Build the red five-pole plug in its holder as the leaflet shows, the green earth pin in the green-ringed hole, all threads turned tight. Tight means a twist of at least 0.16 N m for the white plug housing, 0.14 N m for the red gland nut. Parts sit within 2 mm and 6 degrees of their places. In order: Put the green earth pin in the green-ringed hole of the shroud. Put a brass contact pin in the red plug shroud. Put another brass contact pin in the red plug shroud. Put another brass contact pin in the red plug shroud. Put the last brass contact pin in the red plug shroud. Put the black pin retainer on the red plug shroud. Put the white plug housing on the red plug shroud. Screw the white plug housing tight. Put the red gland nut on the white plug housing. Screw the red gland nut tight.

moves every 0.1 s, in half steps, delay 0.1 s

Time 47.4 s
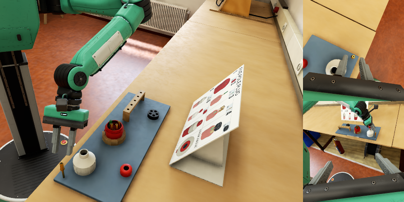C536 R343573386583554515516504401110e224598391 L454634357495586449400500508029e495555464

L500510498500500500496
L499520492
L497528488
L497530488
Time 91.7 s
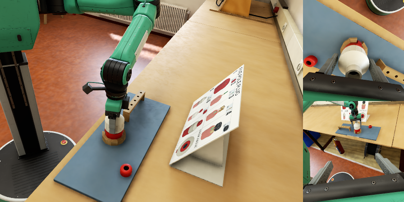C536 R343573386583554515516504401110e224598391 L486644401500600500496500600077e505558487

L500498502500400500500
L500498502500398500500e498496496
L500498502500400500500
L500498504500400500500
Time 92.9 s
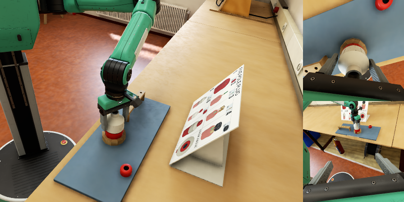C536 R343573386583554515516504401110e224598391 L486644401500600500437500422077e504554486

L498498504500398500500
L500498502500400500500
L500498502500400502500e497492492
L500498502500414500500
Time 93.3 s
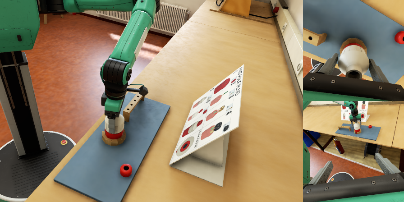C536 R343573386583554515516503401110e224598391 L486644401500600500500500400077e503552485

L500498502500454500500
hold
hold
L500498504500500500460
L500498504500500500460
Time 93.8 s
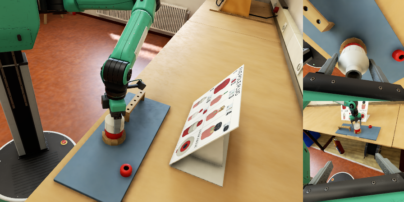C536 R343573386583554515516504401110e224598391 L486643401500600500530500405077e503551485

L500498502500500500460
hold
hold
hold
L500498502500500500490
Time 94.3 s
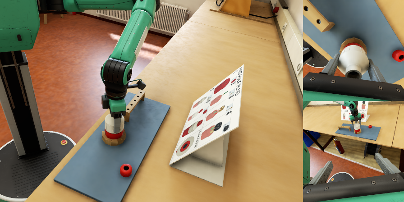C536 R343573386583554515516504401110e224598391 L486643401500600500530500405068e503551485

L500498502498500500490
L500498502498518500490
L500500502500558500500
L500500502500592498500
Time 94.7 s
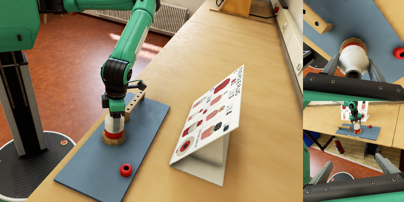C536 R343573386583554515516503401110e224598391 L486643401500600500510501400068e503552485

L500500502498604498500e502508502
L500500502498604500500
L500500502498604500500
L500500502498606500500e500504498
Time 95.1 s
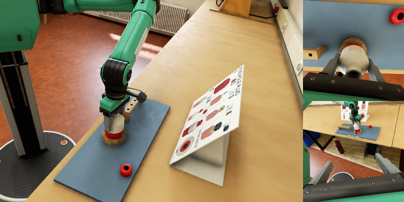C536 R343573386583554515516503401110e224598391 L486644401500600501435500424068e504554486

L500500502498606500500
L500500502498604500500
L500500502498604500500
L500500502498606500500e500504498
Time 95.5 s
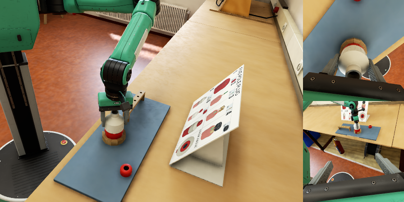C536 R343573386583554515516503401110e224598391 L486644401500600501401500485068e504555486

L500500502498606500500
L500500502498604500500
L500500502498604500500
L500500502498606500500e500506498
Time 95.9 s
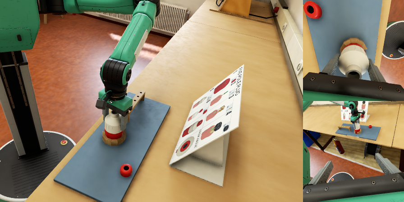C536 R343573386583554515516504401110e224598391 L486644401501600500421500561068e504556486

L500500502500606500500
L500500502500606500500
L500500502500606502500e500504498
L500500502500604502500
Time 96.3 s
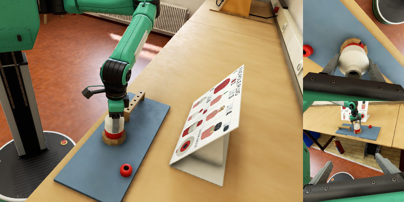C536 R343573386583554515516504401110e224598391 L486644401501600500491500600068e504558487

L500500502498604500500
L500500502498606500500
L500500502500606500500e500506498
L500500502500598500500
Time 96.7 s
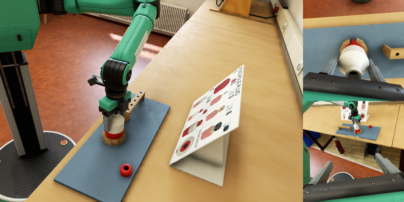C536 R343573386583554515516503401110e224598391 L486644401500600500573500569068e505559487

L500500502500578500500
L500500502500562500500
L500500504500554500500e498500494
L500500504500546500500
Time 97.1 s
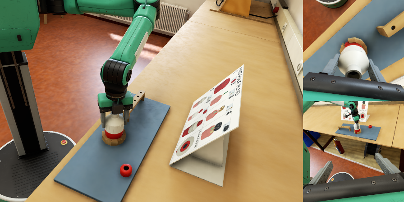C536 R343573386583554515516504401110e224598391 L486644401500600500596500529068e505560488

L500500504500526500500
hold
hold
L500498502500500500500
L500498502500496500513
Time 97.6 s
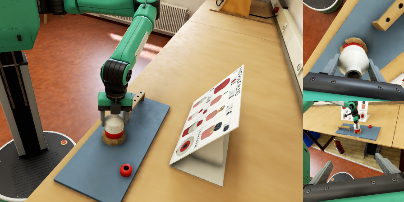C536 R343573386583554515516504401110e224598391 L486644401500600500599500515068e505560488

L500498502500494500500
hold
hold
L500496502
L500488502
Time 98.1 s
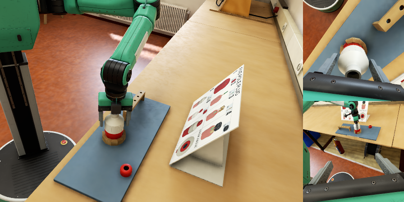C536 R343573386583554515516504401110e224598391 L486644401500600500598500518081e505560488

L500476502
L498460502
L498444502
L500440502500494500500e498472506
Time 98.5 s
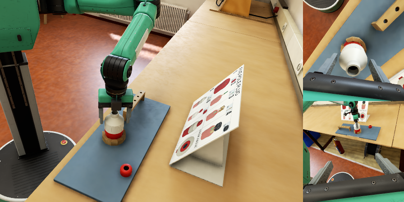C536 R343573386583554515516504401110e224598391 L486637401500600500598500518081e505557489

L502444498500488500500
L502460494500480500500
L505478490500472500497
L505490488500468500500
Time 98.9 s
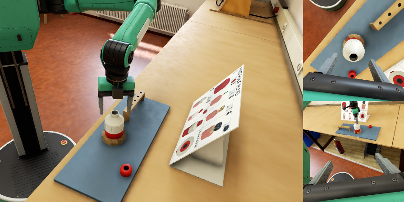C536 R343573386583554515516503401110e224598391 L486628400500600500596500527081e504553489

L505496486500466500500
L505498486500464500500
L507498486500462500500
L507498488500464500500
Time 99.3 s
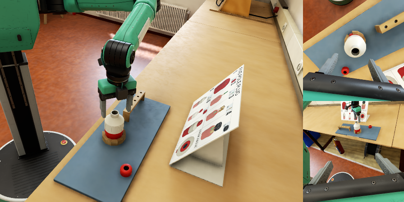C536 R343573386583554515516504401110e224598391 L488627396500600500586500551078e504552486

L505498488500464500500e493494481
L505498486498464500500e493492481
L505498486498464500497
L505500488500464500500
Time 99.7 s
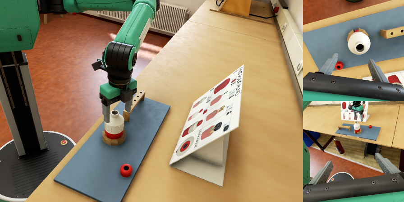C536 R343573386583554515516504401110e224598391 L489626392500600500565500576078e502551483

L505500488500464500500
L507498486500464500500
L507498486500464500500
L505498486500464500500
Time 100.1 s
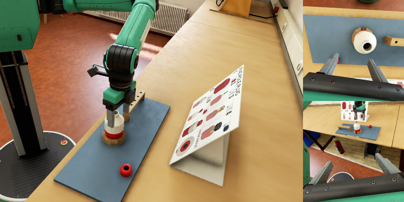C536 R343573386583554515516504401110e224598391 L490627389500600500545500590075e501551480

L505498488500464500500
L505498488500464500497e491492483
L505498488498464500500
L505496486498464500500
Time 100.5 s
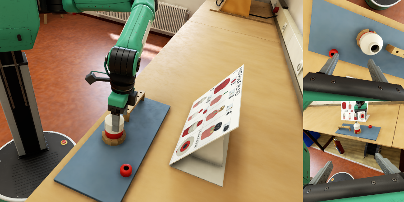C536 R343573386583554515516503401110e224598391 L492627386500600501518499598072e500551477

L507498486500464500500
L507500486500464500500
L505500486500464500500
L505498486500462500500
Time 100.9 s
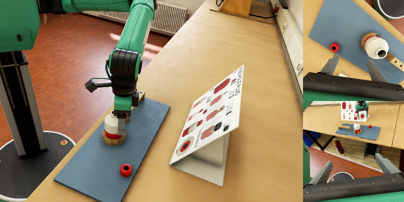C536 R343573386583554515516503401110e224598391 L493627382500600500486500599072e498550473

L507498488500464500497
L507498488500464500500
L505498486498464500500
L505498486498464500500
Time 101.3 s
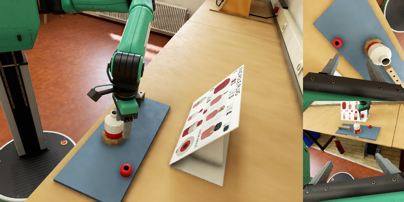C536 R343573386583554515516503401110e224598391 L495626379500600500458500591069e497551469

L505498488500464500500
L505498488500464500500e487494479
L507498486500464500500
L507498486500464500497
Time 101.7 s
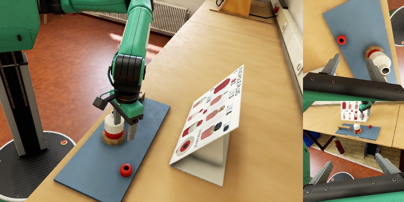C536 R343573386583554515516503401110e224598391 L496627375500600500435500576069e495550466

L505498488500464500500
L507498488500462500500
L507500488500462500500
L505506486498464500500
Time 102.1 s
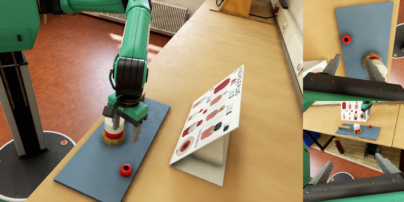C536 R343573386583554515516503401110e224598391 L497626372500600500418500557066e494550463

L505512486498464500500
L507520488500464500500
L507528488500464500497
L505536488500464500500
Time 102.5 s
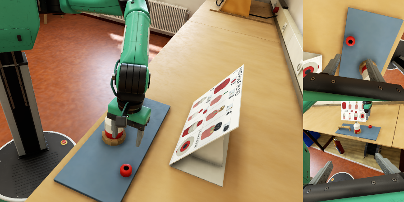C536 R343573386583554515516503401110e224598391 L499630368500600500404500528066e491553458

L507542488500464500500
L507544486500464500500
L505542486500464500500
L505536488498468500500
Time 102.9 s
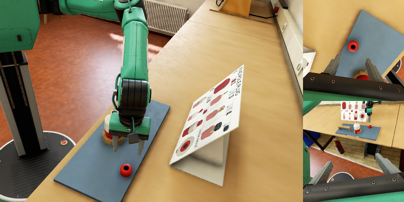C536 R343573386583554515516504401110e224598391 L500640365500600501400500500063e489559453

L503530492498474500500
L504520496500482500500
L502512498500488500500
L500504500
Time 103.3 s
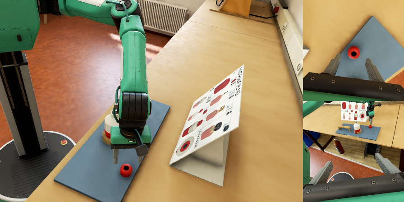C536 R343573386583554515516504401110e224598391 L501646363500600500401500483063e488562451

L500500502
hold
hold
L500508504500500500497
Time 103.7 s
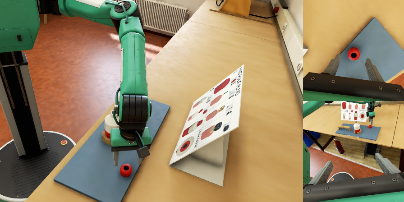C536 R343573386583554515516504401110e224598391 L501647362500600500402500481063e487562451

L500522504500500500494
L498538506e493522487
L498550506e489524483
L498546504e491530485
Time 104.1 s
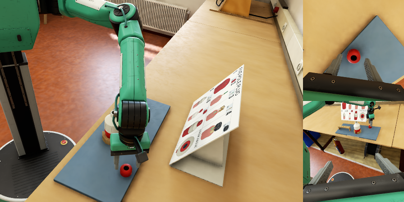C536 R343573386583554515516504401110e224598391 L501655363500600500402500481057e486566449

L500536504
L500522504
L500510504
hold
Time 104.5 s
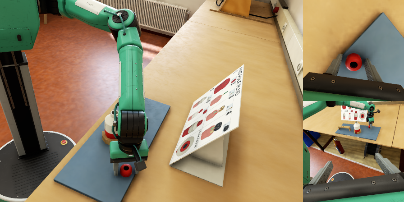C536 R343573386583554515516503401110e224598391 L501660363500600500402500481057e486569448

hold
L500504504500500500460
L500502504500500500460
L500502504500500500460
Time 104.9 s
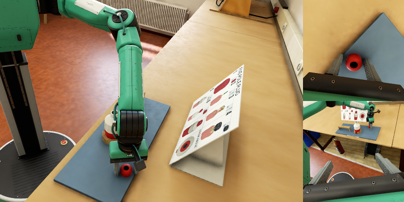C536 R343573386583554515516504401110e224598391 L501660363501600500402501481038e486569448

L498502504500500500490
L498502504500500502490
L498502504500500502490
hold
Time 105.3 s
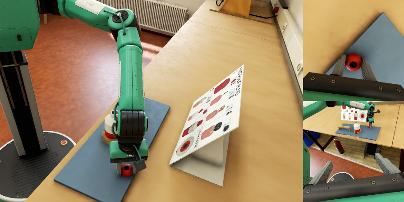C536 R343573386583554515516503401110e224598391 L501660363501600500402501481038e486569448

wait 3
L500496504
L498486504
L498468504500498500500
L497450508
L497430512500496500500
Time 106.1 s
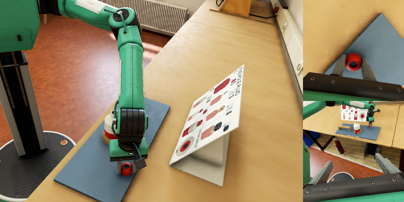C536 R343573386583554515516504401110e224598391 L500656363500600500402500480038e487565450

L493418518500492500500
L488410523500490500500
L488410527500488500500
L483420535500482500500e510444531
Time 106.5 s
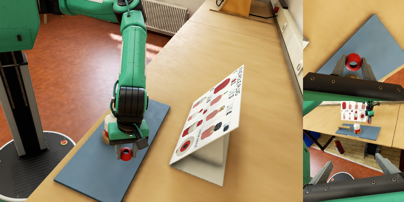C536 R343573386583554515516504401110e224598391 L499640366501600500403501475038e490556455

L479436543502478502500
L476458550502474502500
L472476556500472500500
L469490564500468500500
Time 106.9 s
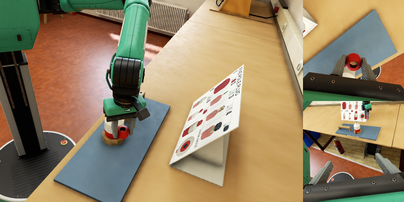C536 R343573386583554515516504401110e224598391 L494626375500600500409500459038e493545465

L467498568500466500500e524500552
L467498566500466500500
L467500566502466502500
L467498566502466502500
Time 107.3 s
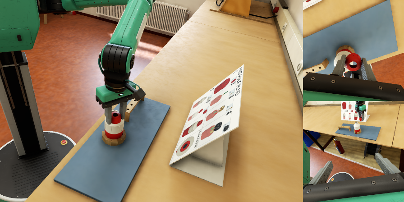C536 R343573386583554515516504401110e224598391 L487625388501600500422500437038e498542477

L467498564500466500500e515500547
L470498556500470500500e517514543
L476500548500474500500
L485500535502482500500
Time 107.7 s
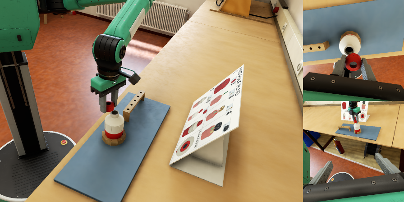C536 R343573386583554515516503401110e224598391 L479625403501600500442500418038e502542490

L488498521502490502500
hold
L498498504
hold
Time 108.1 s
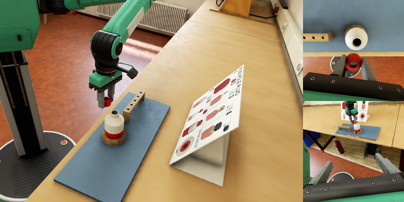C536 R343573386583554515516504401110e224598391 L477625406500600500448500415038e502542492

hold
L508500499
L517500491
L527502484
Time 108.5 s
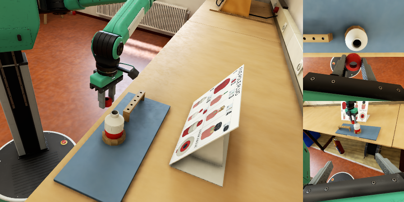C536 R343573386583554515516503401110e224598391 L479625405500600501448500415038e502543491

L536502477498500498500
L532504480
L523506488
L512510495
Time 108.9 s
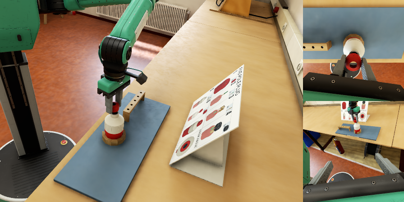C536 R343573386583554515516504401110e224598391 L486627401500600500448500415038e502544489

L502512498
L500512502
L500512502
L500510502
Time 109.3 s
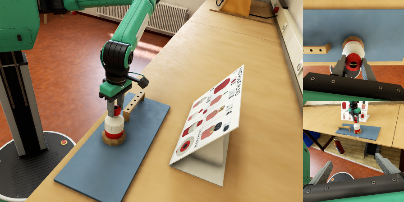C536 R343573386583554515516504401110e224598391 L486629401501600500448500415038e502545488

L498506502
hold
hold
L500500504500546500500
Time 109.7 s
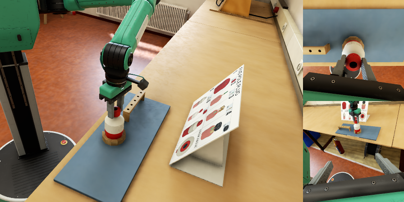C536 R343573386583554515516503401110e224598391 L486631401501600500448500415038e502546488

L500500504500592500500e502508500
L500500504500608500500
L500500504500608500500
L500500504500608500500e502510498
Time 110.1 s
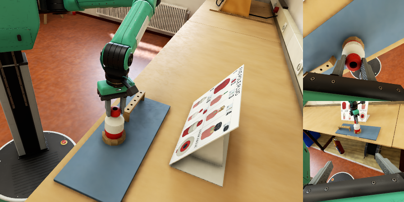C536 R343573386583554515516504401110e224598391 L486631400500600500406500465038e503547488

L502500504500608498500
L502500504500610498500
L502500504500610498500e500510496
L502500502500610498500
